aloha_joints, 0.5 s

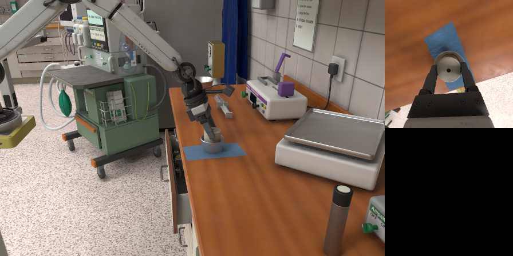R joints -3 46 88 -19 23 33, 701 13 967, 41 -10 -91, -24 -97 0, 46. Camera 567 -825 1337, 8 92 -39, 100 -10 -2
[-0.061, 0.809, 1.538, -0.326, 0.394, 0.581, 0.67]

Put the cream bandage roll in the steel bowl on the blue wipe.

[-0.060, 0.817, 1.539, -0.333, 0.384, 0.589, 0.94]
